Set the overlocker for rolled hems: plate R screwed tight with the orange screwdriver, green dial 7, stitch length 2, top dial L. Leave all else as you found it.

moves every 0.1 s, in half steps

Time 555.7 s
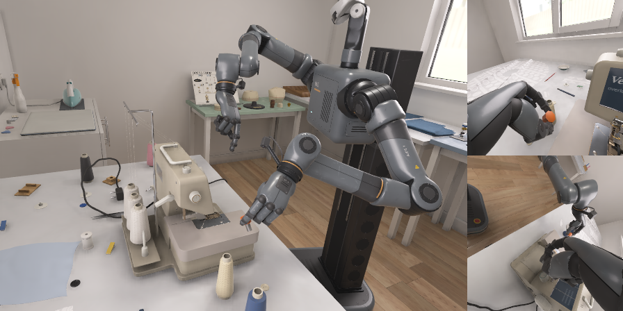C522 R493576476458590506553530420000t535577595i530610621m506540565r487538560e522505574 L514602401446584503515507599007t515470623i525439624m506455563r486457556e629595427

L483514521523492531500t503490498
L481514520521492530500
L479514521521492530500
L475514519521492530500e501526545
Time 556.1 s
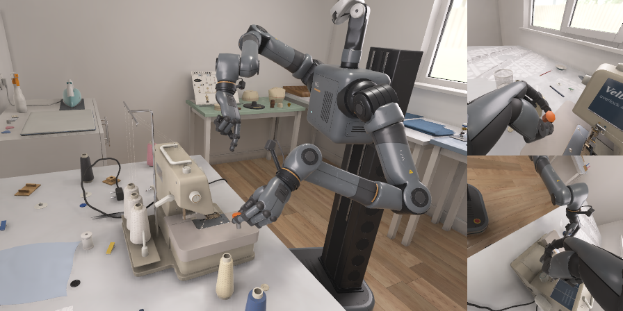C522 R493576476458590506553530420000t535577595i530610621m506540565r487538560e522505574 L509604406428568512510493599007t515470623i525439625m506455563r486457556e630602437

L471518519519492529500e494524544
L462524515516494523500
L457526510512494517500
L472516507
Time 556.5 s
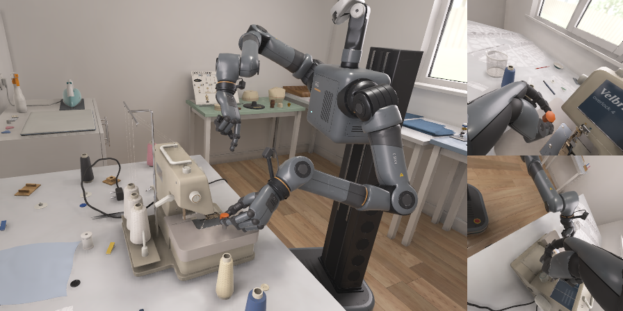C522 R493576476458590506553530420000t535577595i530610621m506540565r487538560e522505574 L501608409417553515507482598007t515470623i525439625m506455563r486457556e626607445

hold
L500498500499500502500
hold
hold
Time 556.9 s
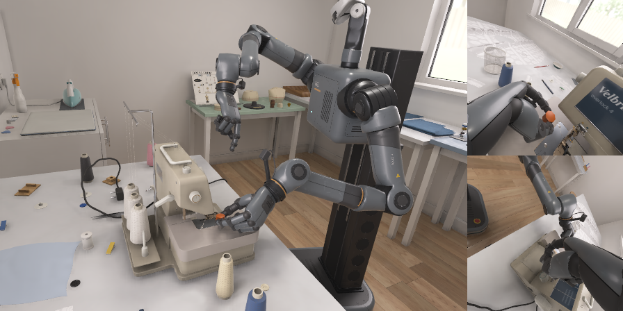C522 R494576476458590506553530420000t535577595i530610621m506540565r487538560e522505574 L500609409416551515507482598007t515470623i525439625m506455563r486457556e625608446

hold
hold
hold
L511494496497502492500
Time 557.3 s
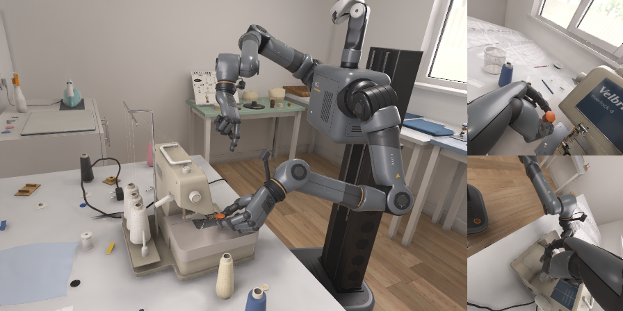C522 R493576476458590506553530420000t535577595i530610621m506540565r487538560e522505574 L500609409416552515507482598007t515470623i525439625m506455563r486457556e626608446

L519488489495502482500
L525482485493504474500
L528484483492506467500
L527488482491506464500t504488497i499512496e494472444
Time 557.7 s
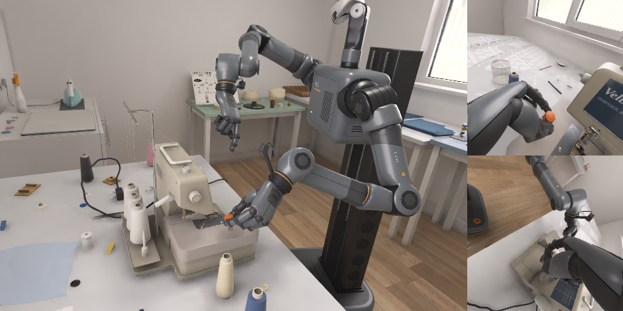C522 R493576476458590506553530420000t535577595i530610621m506540565r487538560e522505574 L506606406429569514506486599007t515470623i525439625m506455563r486457556e626604438

L524496483490506466500t504486496i499514495e489472448
L522500482488506465500t503488497i499512496e485474453
L519502483491506464500t503490497i499510496e482476460
L519502483491506464500t503488497i499511496e479474461
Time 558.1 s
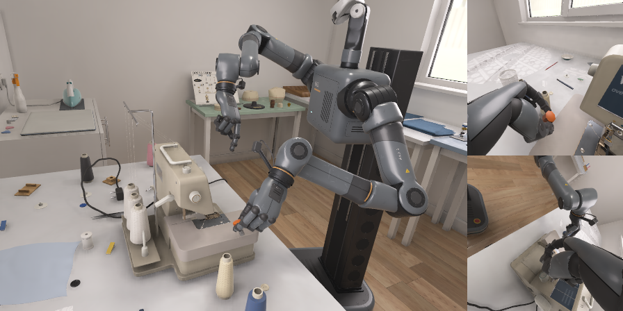C522 R493576476458590506553530420000t535577595i530610621m506540565r487538560e522505574 L511607402447584511508491599007t516470623i525439625m506455563r486457556e623599428

L519502483490506466500t503486496i499514495
L522504482490506466500t503488497i499512496
L519504483491506464500t503490497i499510497
L519506483489504463500
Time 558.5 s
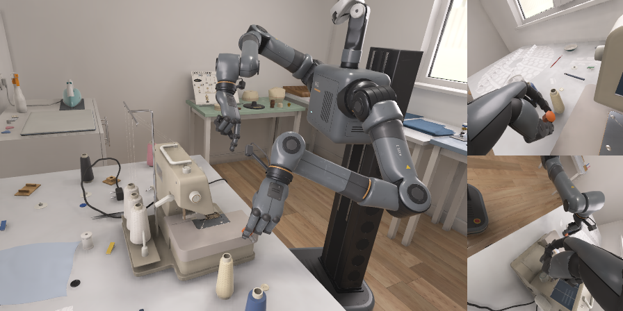C522 R493576476458590506553530420000t535577595i530610621m506540565r487538560e522505574 L516608398473596506511497599007t516470623i525439625m506455563r486457556e619594421

L516510485488504465500
L511520487490506466500
L503530488492506465500
L501536489491506464500
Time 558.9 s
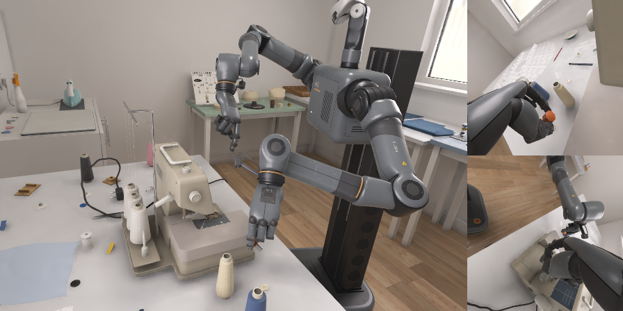C522 R493576476458590506553530420000t535577595i530610621m506540565r487538560e522505574 L519614395499600499514501599007t516470623i525439625m506455563r486457556e613589416

L501536489490506466500e467480482
L501528489491504473500e474482485
L502522492494504480500
L502512496497502488500
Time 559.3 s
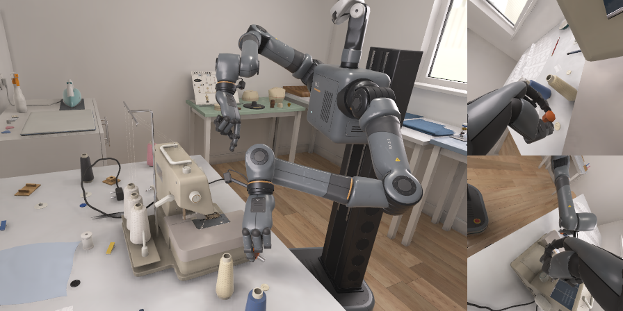C522 R493576476458590506553530420000t535577595i530610621m506540565r487538560e522505574 L520620393518598493518504598007t516470623i525439625m506455563r486457556e607586413

hold
hold
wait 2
L500490504505500509500
L499480506509502518500
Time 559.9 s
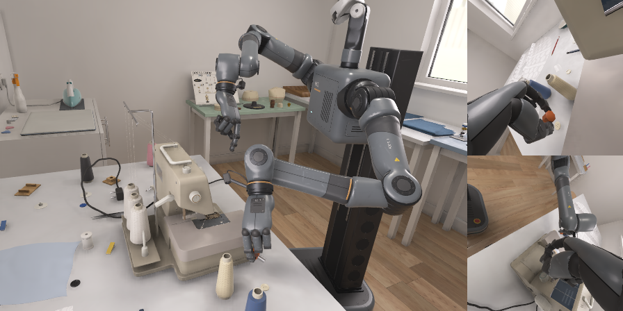C522 R493576476458590506553530420000t535577595i530610621m506540565r487538560e522505574 L520619393516598494518503598007t516470623i525439625m506455563r486457556e607586413

L498472508513502524500
L499466511515500529500
L499464511516500532500
L497466510516502532500
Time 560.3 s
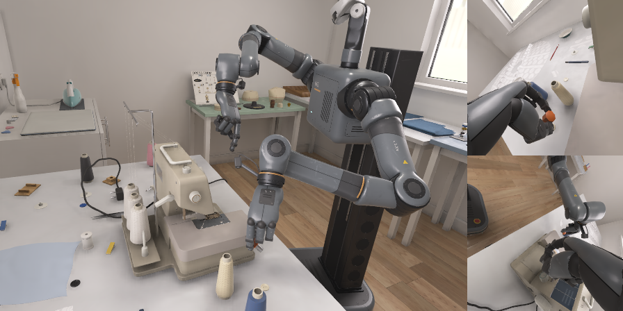C522 R493576476458590506553530420000t535577595i530610621m506540565r487538560e522505574 L519612395496600504519497598007t516470623i525439625m506455563r486457556e614588416

L490474511516502532500
L483484512516502532500
L478490514516502532500
L477494516517502530500e517520524
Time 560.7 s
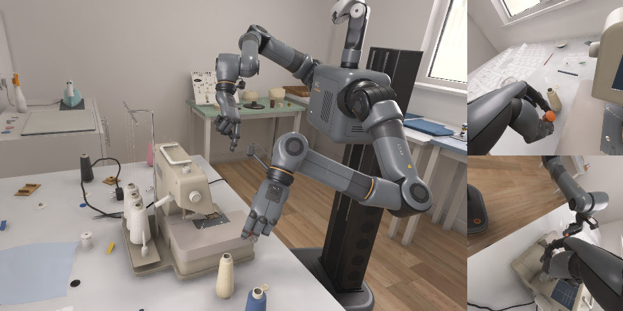C522 R493576476458590506553530420000t535577595i530610621m506540565r487538560e522505574 L515608398473595516522490597007t516470623i525439625m506455563r486457556e619593421

L475496515517502533500e516522526
L476496513517500533500e517524530
L476496513516500532500t502489497i499512496
L475496515516502532500t501490498i499511497
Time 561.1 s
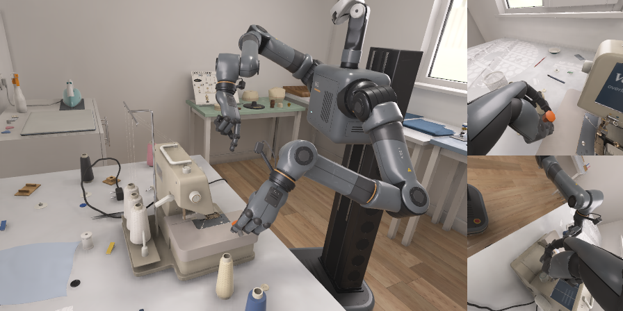C522 R493576476458590506553530420000t535577595i530610621m506540565r487538560e522505574 L509607401452583527526484595007t516470623i525439625m506455563r486457556e622598427

L474498516517502533500
L474498516517502533500t502490498
L472506516516500532500
L471514515516500532500
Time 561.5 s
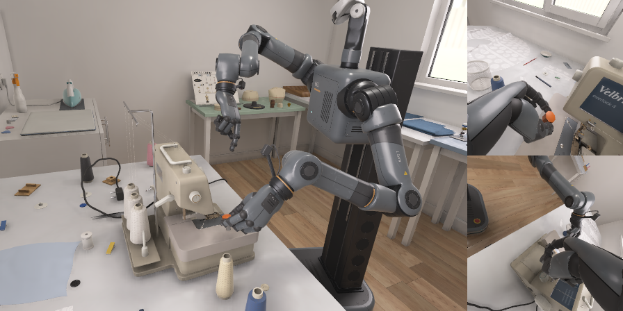C522 R493576476458590506553530420000t535577595i530610621m506540565r487538560e522505574 L503606405434565538532479592007t515471623i525439625m506455563r486457556e624603435

L473518514514502527500t503488497i499511496
L479516512510502520500t503490497i499510496
L489510508506500512500
L496502503
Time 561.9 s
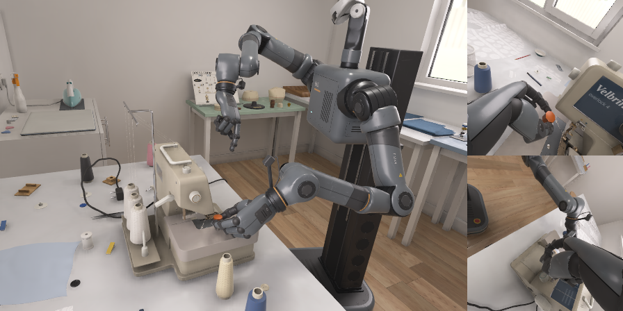C522 R493576476458590506553530420000t535577595i530610621m506540565r487538560e522505574 L498609408426551543536477590007t515470623i525439625m506455563r486457556e623607442

L500500500
hold
hold
hold
L484500506497500501500
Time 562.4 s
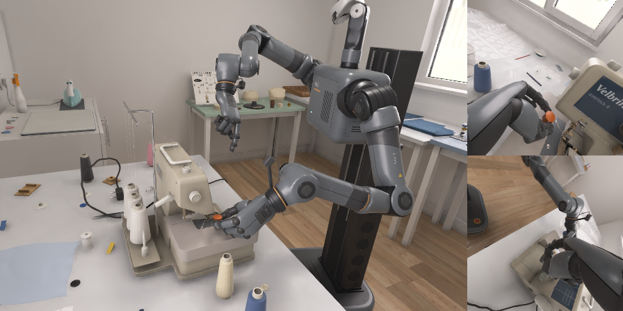C522 R493576476458590506553530421000t535577595i530610621m506540565r487538560e522505574 L497609408425551543536477590007t515471623i525439625m506455563r486457556e623607442

L469502509496500505500
L461502512
L463502513
L471502508
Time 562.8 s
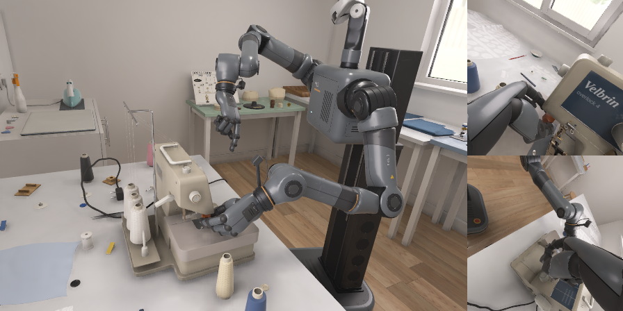C522 R493576476458590506553530420000t535577595i530610621m506540565r487538560e522505574 L489609410424550542537480591007t515471623i525439625m506455563r486457556e617609443

L483504507
L492504503
L497504501
L500506500
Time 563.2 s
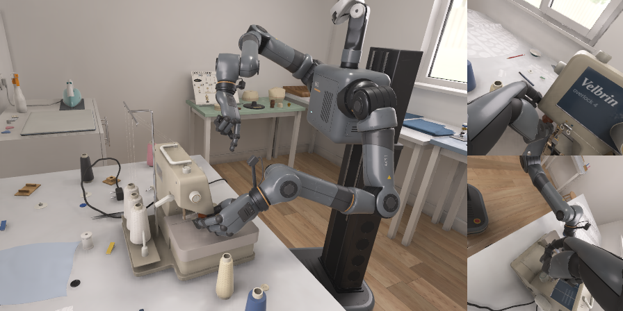C522 R493576476458590506553530420000t535577595i530610621m506540565r487538560e522505574 L488610411424550542537480591007t515471623i525439625m506455563r486457556e615609443

L502506501t504490498
L502506501t504488497i499511496
Lt504486496i499514495
Lt503483495i499516494
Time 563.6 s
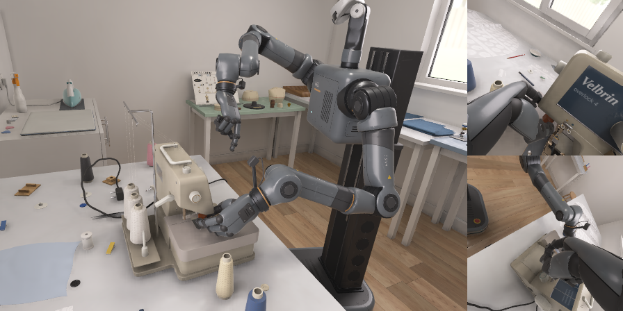C522 R493576476458590506553530420000t535577595i530610621m506540565r487538560e522505574 L488610411424550542537480591007t516471623i525440625m506455563r486457556e615609443

Lt503481494i499518492
Lt503479493i498520491
Lt504476492i498522490
hold
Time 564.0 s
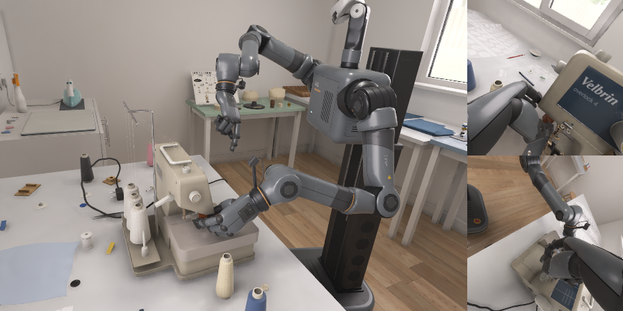C522 R494576477458590506553530420000t535577595i530610621m506540565r487538560e522505574 L488610411424550542537480591006t515470623i525440624m506455563r486457556e615609443

hold
hold
L499504497499506497500
L497504496499518497500e511480459
L496506494500528500500
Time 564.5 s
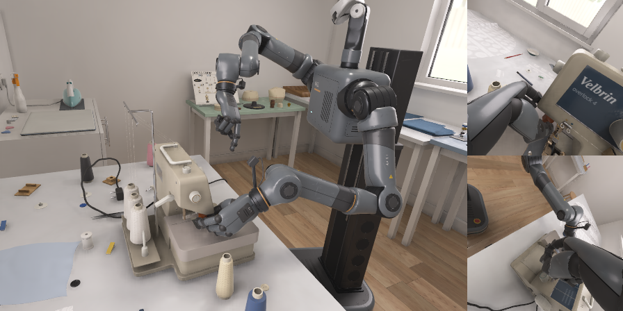C522 R493576477458590506553530420000t535577595i530610621m506540565r487538560e522505574 L487610411427551546542480589006t515470623i525440624m506455563r486457556e616607440

L497506492500534500500
L497506492501536498500
L496506494501536498500
L495506496500534500500
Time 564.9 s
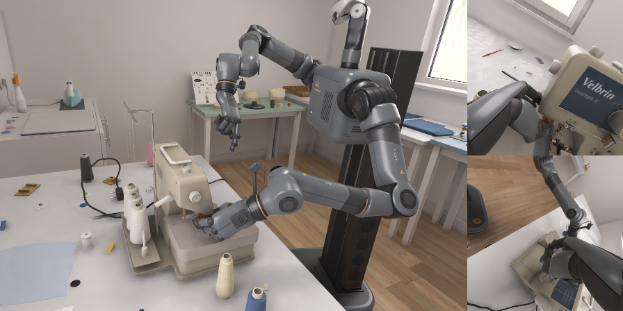C522 R494576477458590506553530420000t535577595i530610621m506540565r487538560e522505574 L487610410441551563563480575006t515470623i525440624m506455563r486457556e617599427

L496506494500536500500
L496506494501536498500
L495506496501536498500
L495506497500532500500
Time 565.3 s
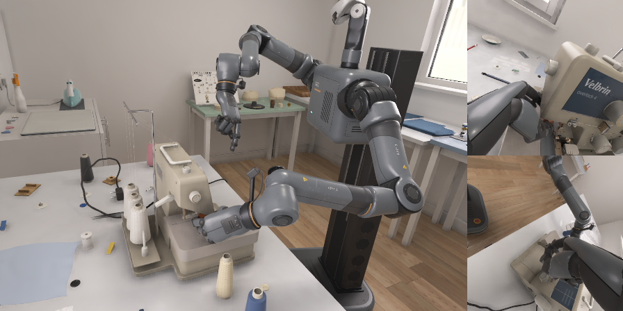C522 R494576477458590506553530420000t535577595i530610621m506540565r487538560e522505574 L487611410458550576580480557006t515470623i525440624m506455563r486457556e611592419

L496504498498522499500
hold
hold
hold
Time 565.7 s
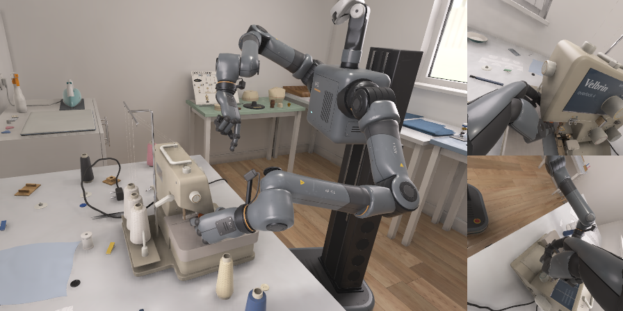C522 R494576477458590506553530420000t535577595i530610621m506540565r487538560e522505574 L487611410466551579585480549006t515470623i525440624m506455563r486457556e608591417

hold
L500502500
L500498500
L500496500
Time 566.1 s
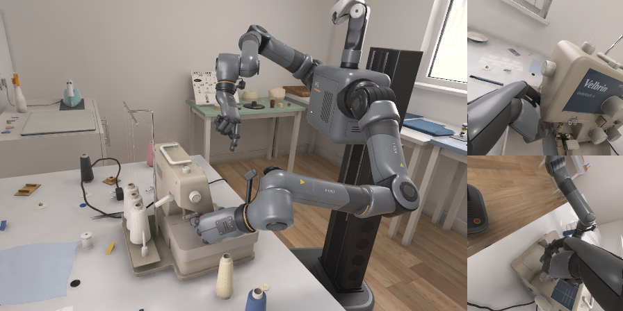C522 R493576476458590506553530420000t535577595i530610621m506540565r487538560e522505574 L487610410466551579585480549006t514470623i525440624m506455563r486457556e608591417

L501494498500498500500t505479493i499519492
L510494498500484500500t505487497i499512496
L519496498500470500500t505490497i499509497
L523496498500464500500
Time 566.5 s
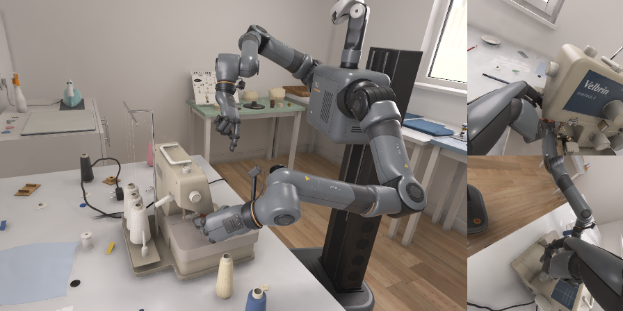C522 R493576476458590506553530420000t535577595i530610621m506540565r487538560e522505574 L489609409455551573576480561007t515470623i525439625m506455563r486457556e613591418

L524496496500462500500
L526500497500462500500t504487497i499512496
L525502499500464500500t504484496i499515495
L526500497500462500500t504482495i499517493
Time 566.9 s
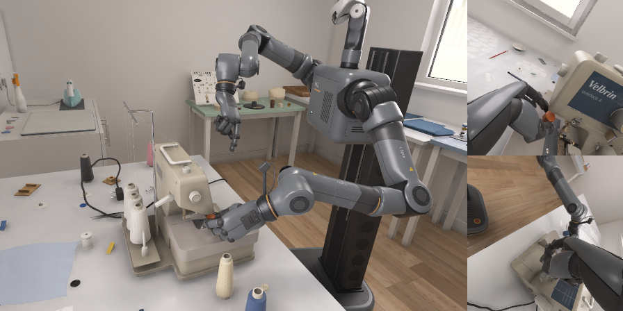C522 R493576476458590506553530421000t535577595i530610621m506540565r487538560e522505574 L494609408437551558557480580006t516470623i525439625m506455563r486457556e623596425

L527498495500462500500t503480494i498520492
L528498498499462502500t504478492i498522490
L526500497500466500500t505477492i498523490
L514500498500478500500
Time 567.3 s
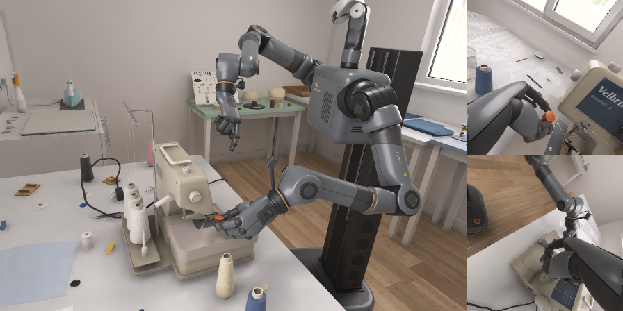C522 R493576476458590506553530420000t535577595i530610621m506540565r487538560e522505574 L499609406424551540535480592005t514469623i525440625m506455563r486457556e626605439

L504500500
Lt506480494i498520492
Lt505488496i499513495
Lt505491498i499510497
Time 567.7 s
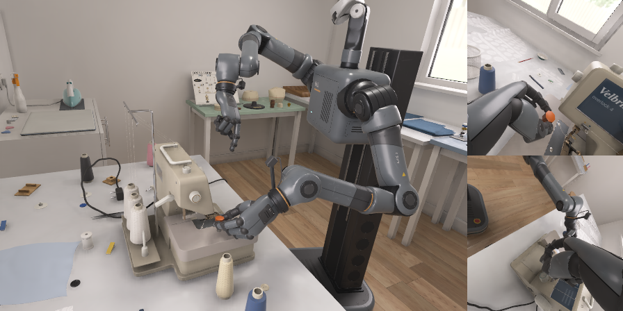C522 R493576476458590506553530421000t535577595i530610621m506540565r487538560e522505574 L499609406423551539533480592006t515470623i525439625m506455563r486457556e626606441

L500500500
hold
hold
L480502508500508500500e489494481
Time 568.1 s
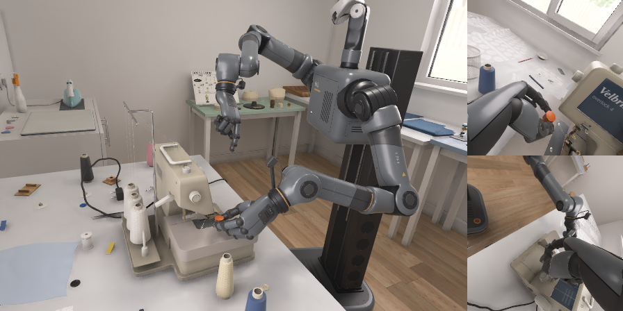C522 R493576476458590506553530420000t535577595i530610621m506540565r487538560e522505574 L499609406423551539534480592007t516471623i525439625m506455563r486457556e626606441

L459502516500514500500e475490470
L452502517500516500500
L459502516500512500500t502488497i499512496
L472502513500508500500t502489497i499510496
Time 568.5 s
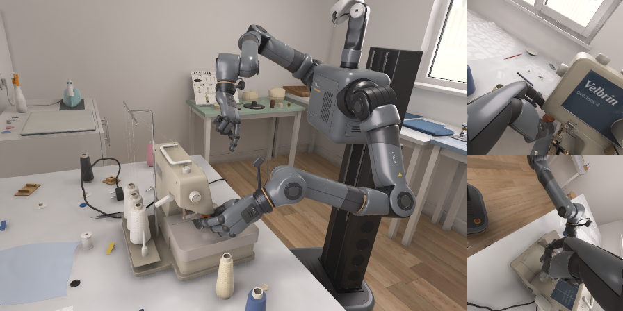C522 R493576476458590506553530420000t535577595i530610621m506540565r487538560e522505574 L489609410428551547543480588007t516471623i525439625m506455563r486457556e620604435

L483502507
L494502504
L499504502
L500506500
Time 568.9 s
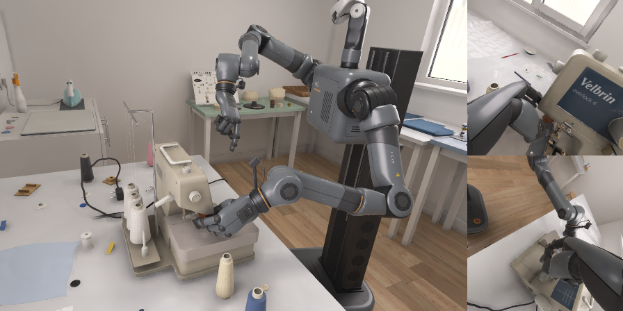C522 R493576476458590506553530420000t535577595i530610621m506540565r487538560e522505574 L488610411428551548544480588007t516470623i525439625m506455563r486457556e618604435

L500506500
hold
hold
Lt503487497i499513496
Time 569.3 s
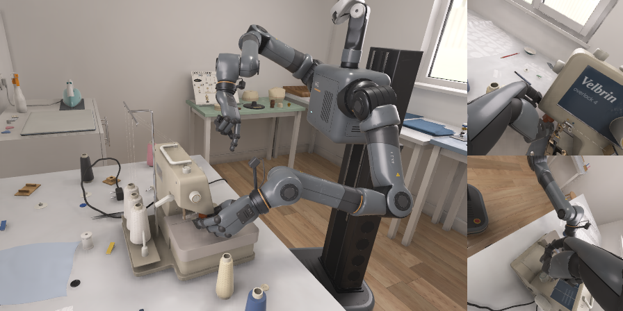C522 R493576476458590506553530420000t535577595i530610621m506540565r487538560e522505574 L488610411428551547544480588007t516470623i525439625m506455563r486457556e618604435

Lt503485496i499515495
Lt503482494i499517493
Lt503480494i498520492
Lt503478492i498522490
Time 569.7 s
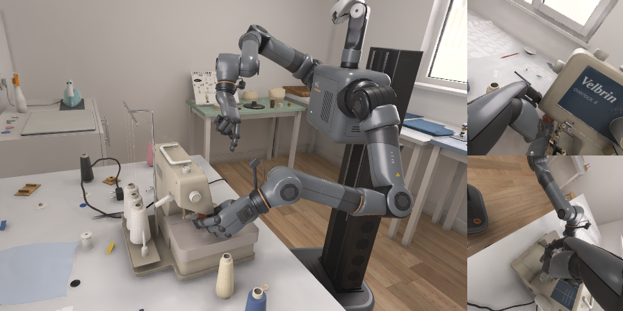C522 R493576477458590506553530420000t535577595i530610621m506540565r487538560e522505574 L488610411428551547544480588006t515470623i525440625m506455563r486457556e618604435

Lt504477492i498522490
hold
L500504500500496500500
hold
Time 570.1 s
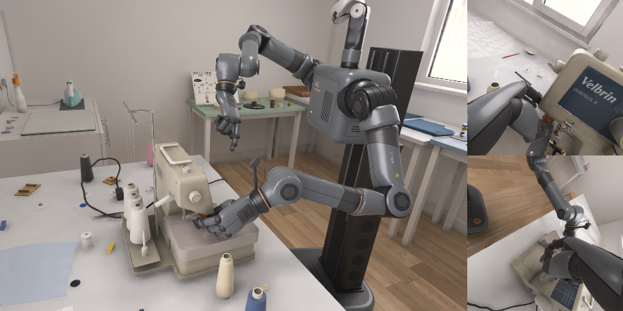C522 R494576477458590506553530420000t535577595i530610621m506540565r487538560e522505574 L488610411427551546543480588006t515470623i525440625m506455563r486457556e618605436

L500506500500504500500
L499506497501510498500
L499506497501506498500
L501506498500500500500
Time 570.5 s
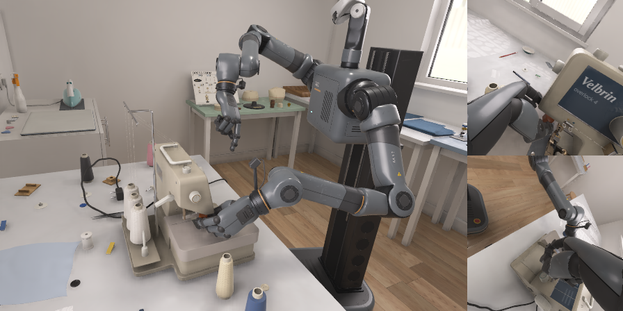C522 R494576476458590506553530420000t535577595i530610621m506540565r487538560e522505574 L488610411429550549546480587006t515470623i525440625m506455563r486457556e618603434

L500506500500498500500
hold
hold
hold
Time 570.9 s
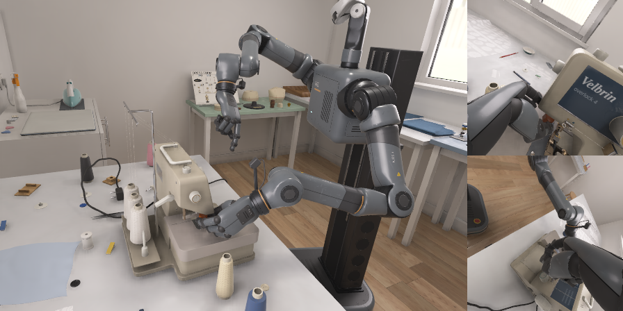C522 R494576477458590506553530420000t535577595i530610621m506540565r487538560e522505574 L488610411429550549545480587006t515470623i525440625m506455563r486457556e618604434

hold
L498506499501506498500
L498504499501510498500
L500504500499498497500
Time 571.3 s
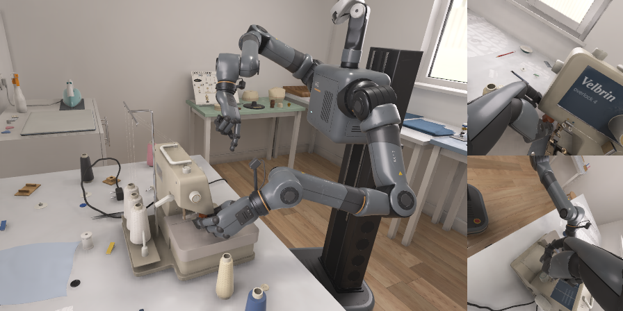C522 R494576477458590506553530420000t535577595i530610621m506540565r487538560e522505574 L488610411431551551548480585006t515470623i525440625m506455563r486457556e619603432

L501504503498484499500
L500504504500490500500
L497504501500504500500
Lt506477492
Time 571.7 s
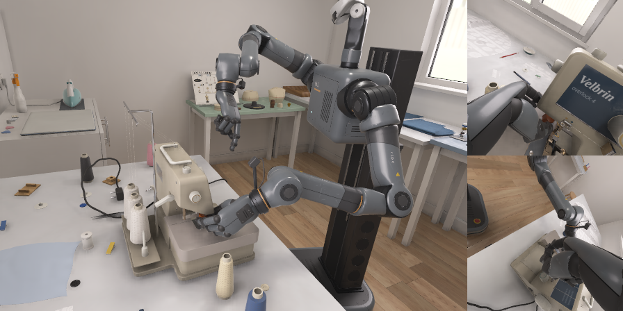C522 R493576477458590506553530420000t535577595i530610621m506540565r487538560e522505574 L488610411429551548545481587006t514470623i525440625m506455563r486457556e618604435

hold
hold
hold
hold
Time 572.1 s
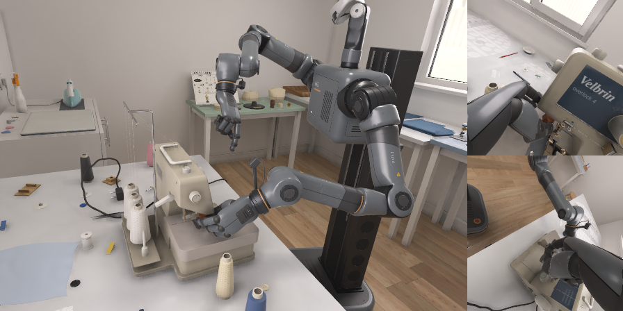C522 R493576477458590506553530420000t535577595i530610621m506540565r487538560e522505574 L488610411429551549545480587006t515470623i525440625m506455563r486457556e618604434

hold
L498504499501506498500
L498504499501510498500
L499504502500498500500
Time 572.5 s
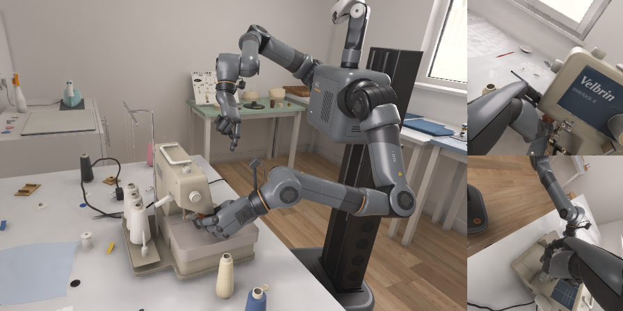C522 R494576476458590506553530420000t535577595i530610621m506540565r487538560e522505574 L488610411431551551548480585006t515470623i525440625m506455563r486457556e618603432

L501504503500484500500
L500504504500490500500
L499504502500504500500
L499504497t507477491
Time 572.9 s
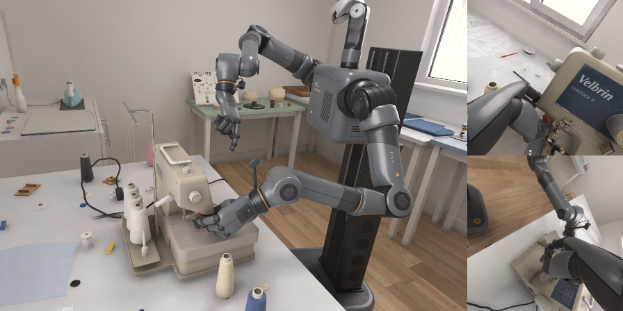C522 R493576477458590506553530420000t535577595i530610621m506540565r487538560e522505574 L488610412428551548545480587006t514470623i525440625m506455563r486457556e618604435

hold
hold
hold
hold
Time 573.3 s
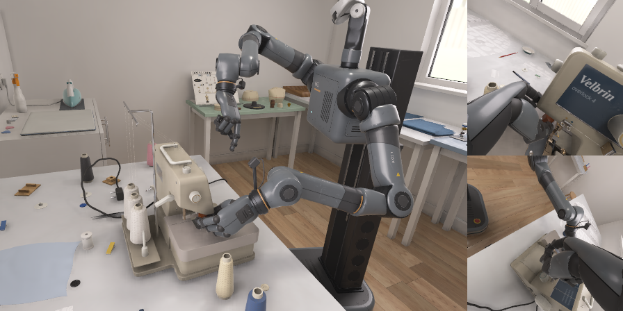C522 R493576477458590506553530420000t535577595i530610621m506540565r487538560e522505574 L488610412429550549546480587006t515470623i525440625m506455563r486457556e618604435

hold
L500502500501494498500
L501502503501490498500e499506511
L499502502500498500500
